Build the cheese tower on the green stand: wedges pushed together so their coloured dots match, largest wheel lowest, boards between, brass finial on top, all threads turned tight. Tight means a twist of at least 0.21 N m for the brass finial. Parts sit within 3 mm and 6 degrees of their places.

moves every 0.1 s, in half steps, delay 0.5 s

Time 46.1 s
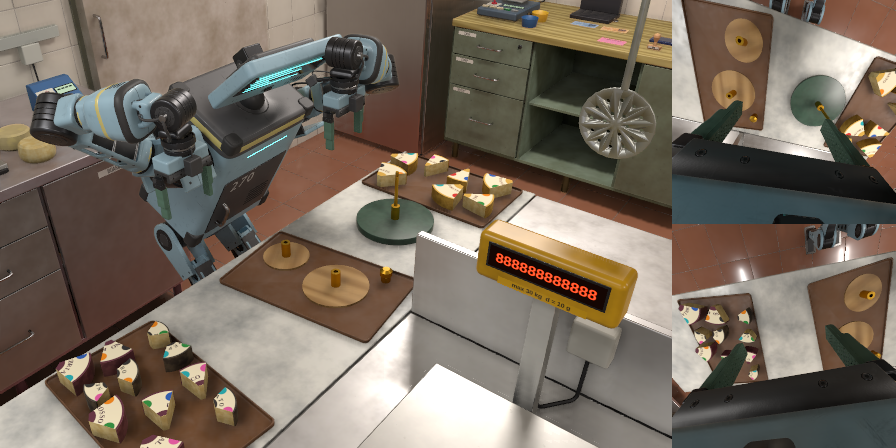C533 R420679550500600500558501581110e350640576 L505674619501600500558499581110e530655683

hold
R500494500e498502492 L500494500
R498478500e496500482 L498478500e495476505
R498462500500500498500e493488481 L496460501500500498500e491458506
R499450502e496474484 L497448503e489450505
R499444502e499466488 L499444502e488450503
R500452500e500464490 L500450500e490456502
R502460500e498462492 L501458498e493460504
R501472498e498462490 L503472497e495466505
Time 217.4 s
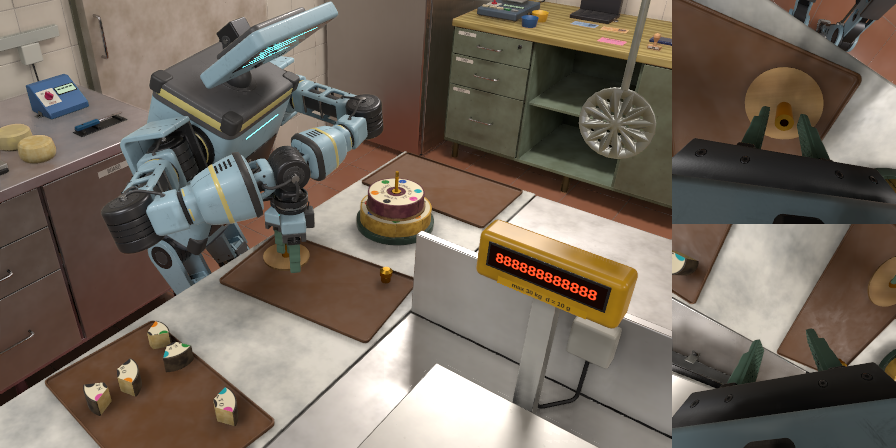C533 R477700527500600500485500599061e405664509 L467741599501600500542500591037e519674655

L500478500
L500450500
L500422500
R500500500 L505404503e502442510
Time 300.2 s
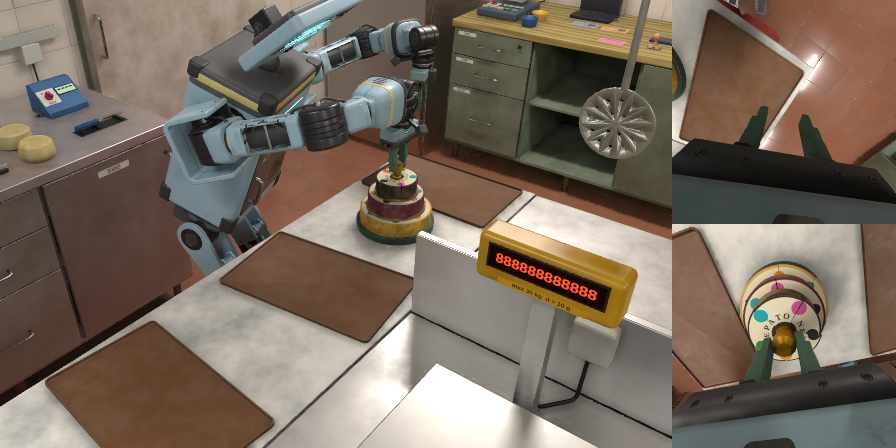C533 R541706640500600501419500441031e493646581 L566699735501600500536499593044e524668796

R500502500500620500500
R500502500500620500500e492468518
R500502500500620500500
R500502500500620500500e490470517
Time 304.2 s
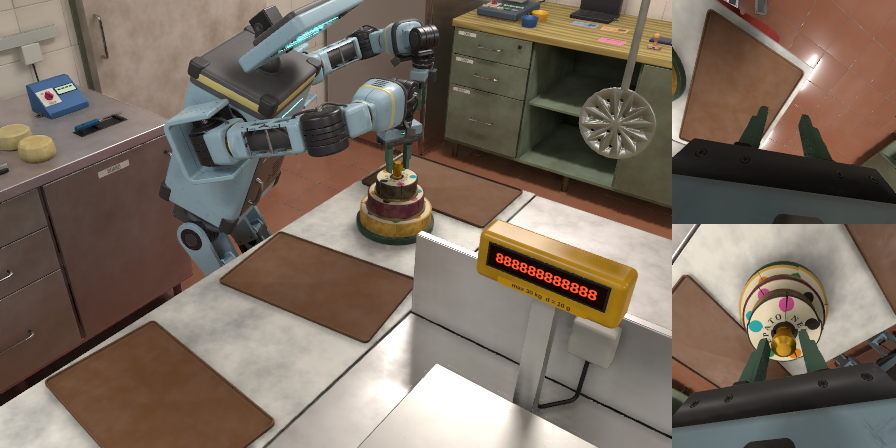C533 R541706640499600501422500438041e494652579 L566699735501600500536499593044e525668796

R500500500500404500500e502508500
R500500500500434500500
R500500500500464500480
R500500500500484500500
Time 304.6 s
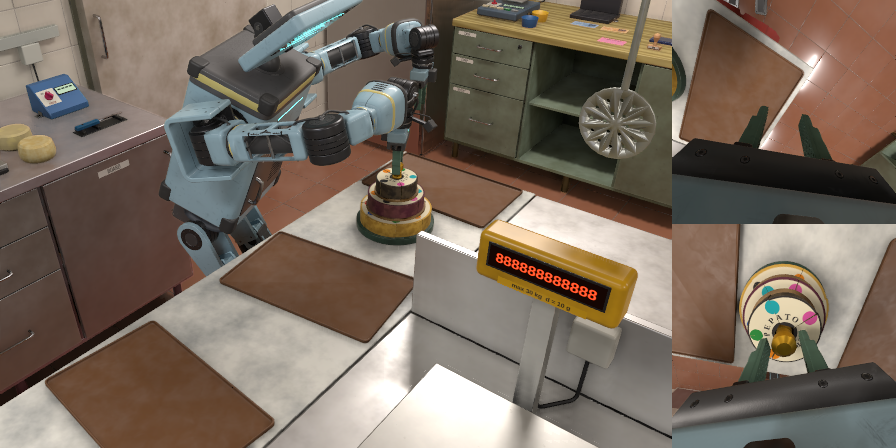C533 R541706640500600500500500400041e495655579 L566700735501600500536499593044e524668796

R500500500
hold
hold
hold
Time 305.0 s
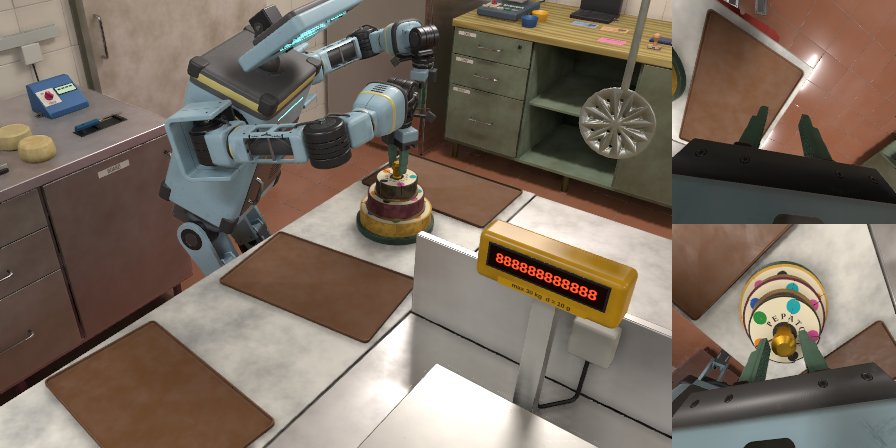C533 R541706640500600500549500413039e495657579 L566699735501600500536499593044e524668796

R500500500500526500500
R500500500500554500500
R500500500500584500500e496484501
R500500500500606500500
R500500500500616500500
R500500500500618500500e497482503
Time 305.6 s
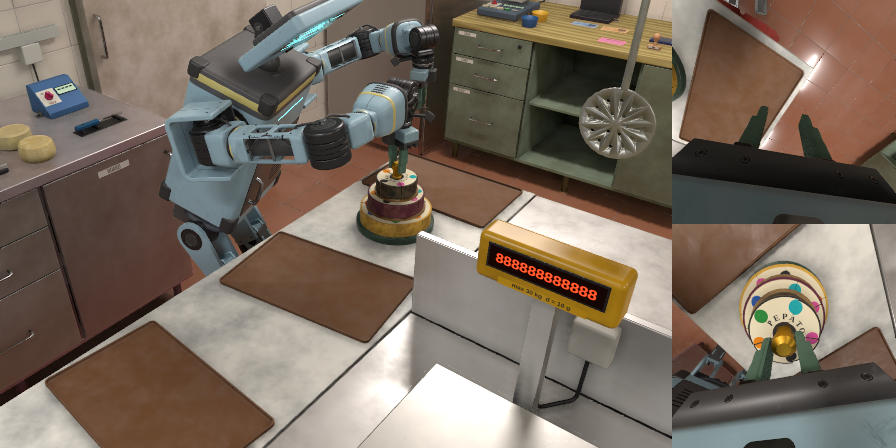C533 R541706640500600500551500414031e495657579 L566699735501600500536499593044e524668796

R500500500500618500500
R500500500500620500500e494480501
R500500500500620500500
R500500500500618500500e495476505
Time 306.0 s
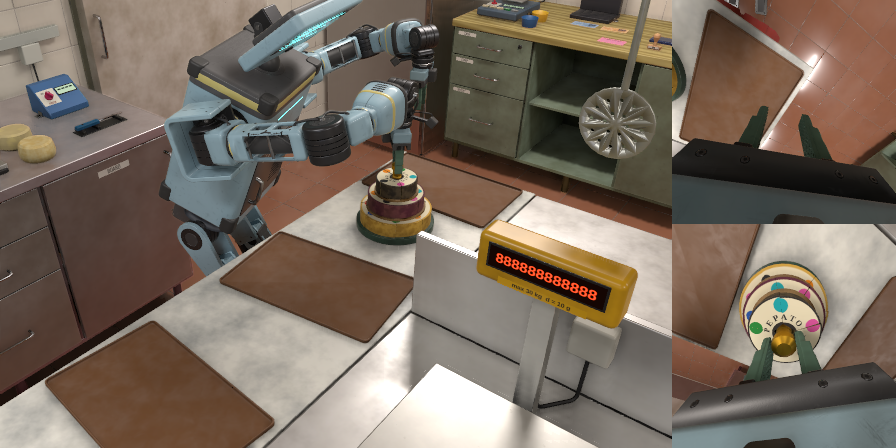C533 R541706640500600500484500401031e495655579 L566699735501600500536499593044e524668796

R500500500500620500500
R500500500500622500500
R500500498500620500500e495478505
R500500498500618500500
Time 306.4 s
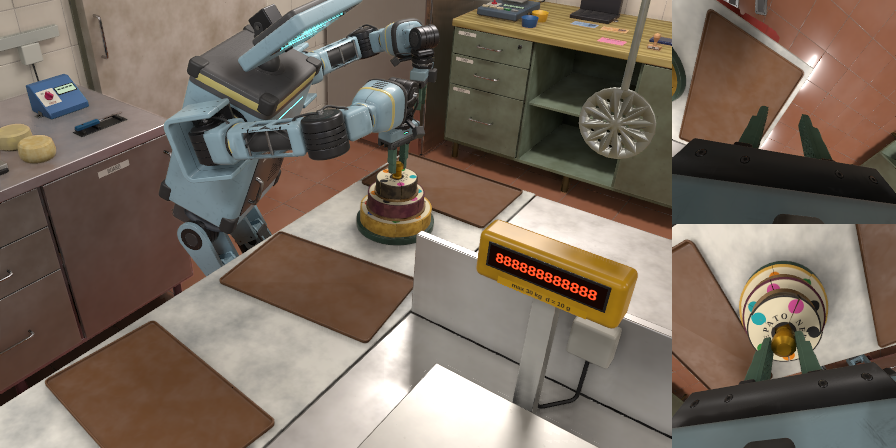C533 R541706640500600501413500450031e494650580 L566699735501600500536499593044e524668796

R500500498500620500500e492472508
R500500500500620500500
R498500500500620500500e491468513
R498500500500618500500
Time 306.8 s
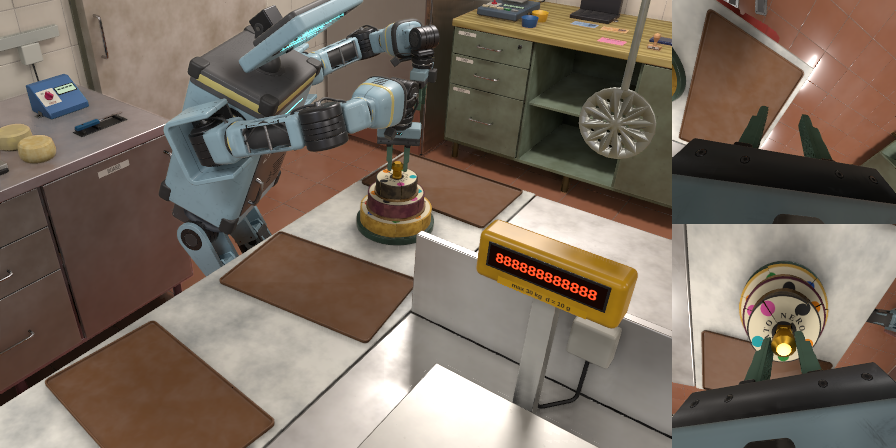C533 R541706640500600501407499537031e493646581 L566700735501600500536499593044e524668796

R498500500500620500500
R498500500500620500500e491472514
R498500500500620500500
R498500500500618500500e491468521
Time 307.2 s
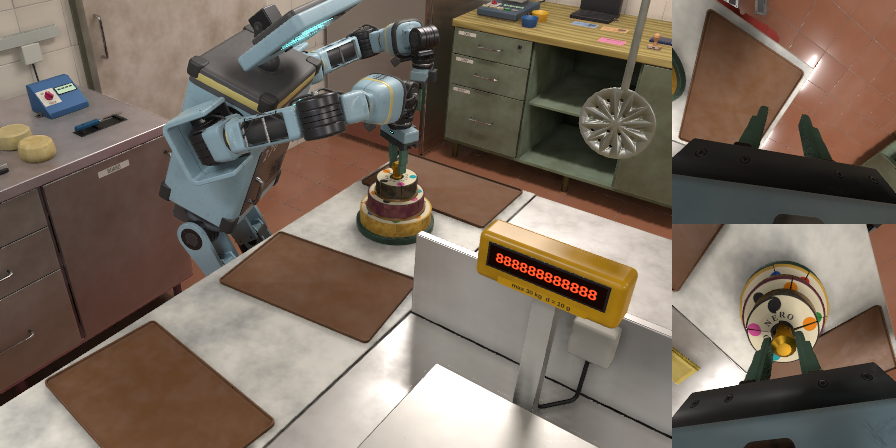C533 R541706640500600501470499595031e491640583 L566700735501600500536499593044e524668796

R498500500500610500500
R498500500500596500500e491472521
R498500500500566500500
R498500500500536500510
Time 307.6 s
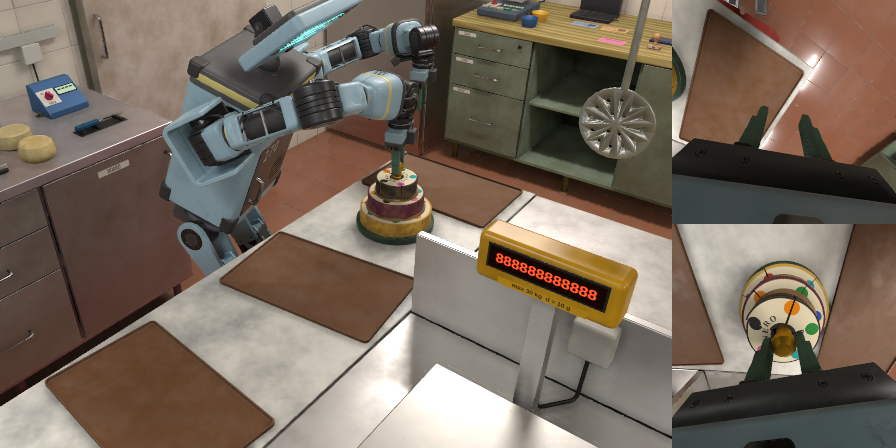C533 R541706640500600501556499583031e489634586 L566700735501600500536499593044e525668796

R498500500500516500500
hold
hold
R502500500500494500500
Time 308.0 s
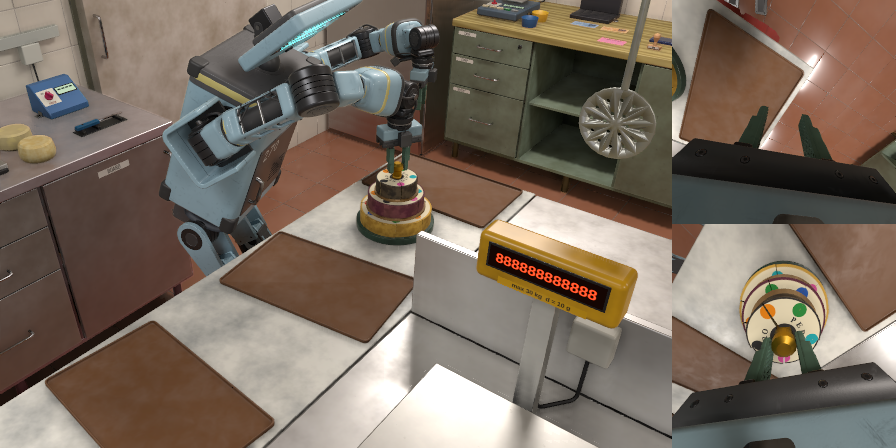C533 R541706640500600501598500521031e487629590 L566700735501600500536499593044e524668796

R502500500500474500500
R500500500500450500500e504512491
R500500500500418500500
R500500500500394500500e510528481
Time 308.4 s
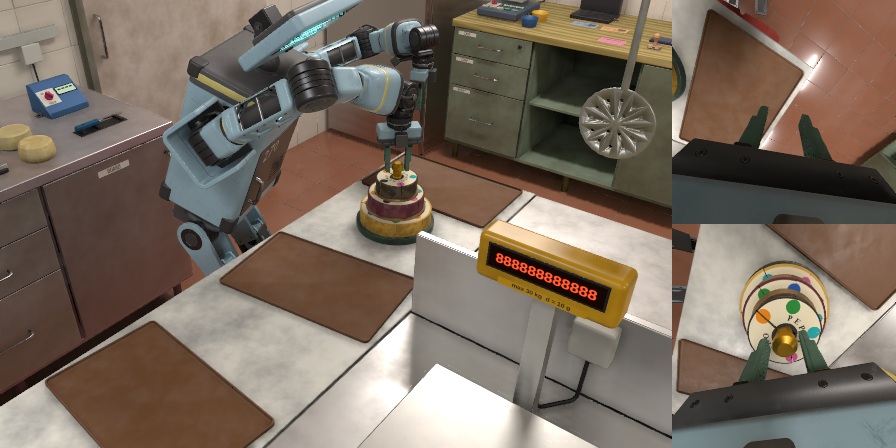C533 R540706640500600501599500510041e487628590 L566699735501600500536499593044e524668796

R500500500500384500500
R500500500500382500500e508526484
R500500500500380500500
R500500500498380500500
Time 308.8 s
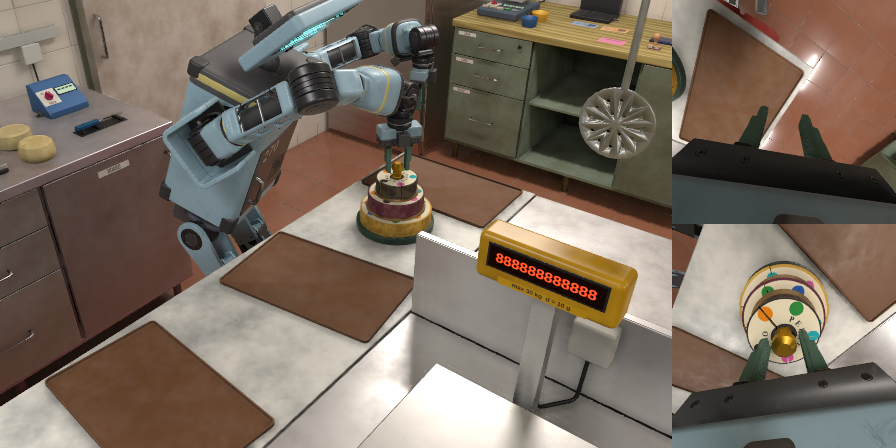C533 R540706640500600501593500537041e488631588 L566700735501600500536499593044e525668796

R500502500498380500500e510528491
R502500500500382500500
R500500500500382500500e505524488
R500500500500380500500
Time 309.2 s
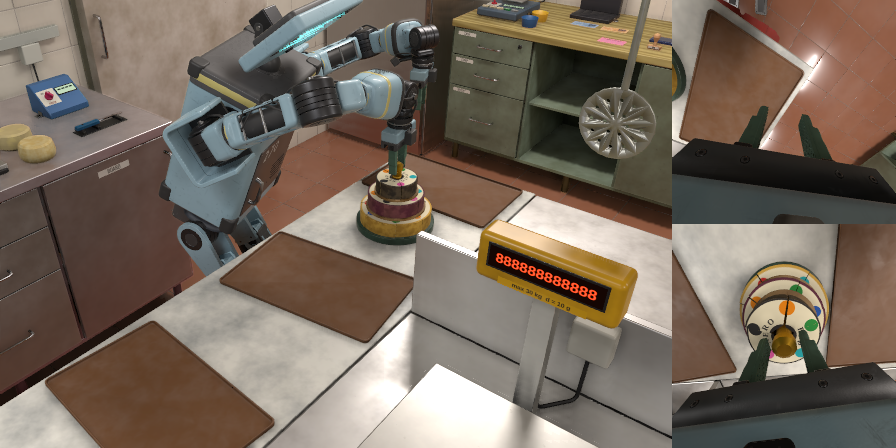C533 R540706641500600501543499590041e490636585 L566699735501600500536499593044e524668796

R500500500500380500500e507522494
R500504500500380502500
R500498500500380500500e505520495
R500498500500382500500
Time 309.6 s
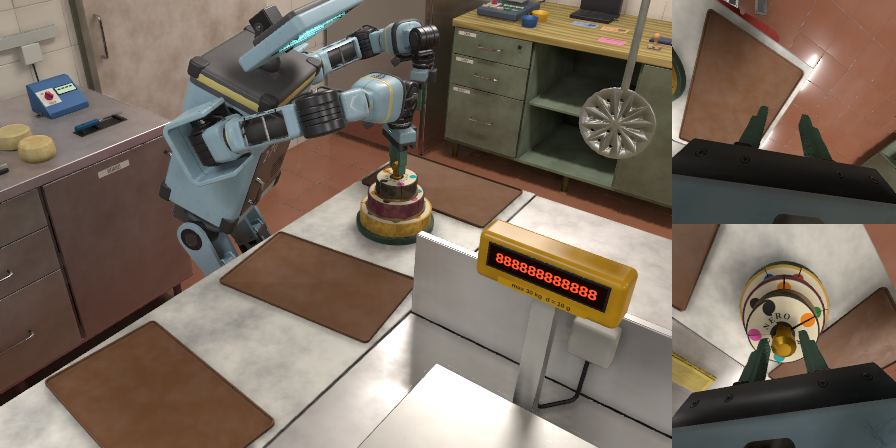C533 R541706640500600500446500584041e492643582 L566700735501600500536499593044e524668796

R500500500500382500500e503514497
R500502500500382500500
R500500500500380498500
R500500500500378498500e503516497
